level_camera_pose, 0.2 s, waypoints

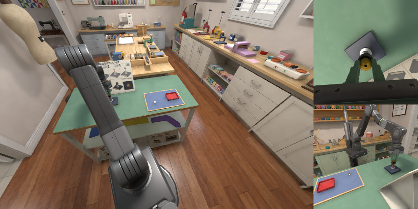R -411 569 677, 0 100 1, -96 0 28, 26. Base. Camera 675, 0 72 70, 100 0 0
R397642419500600501404500528026 B500500500

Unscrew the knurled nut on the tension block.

R397642419500600501402500481022
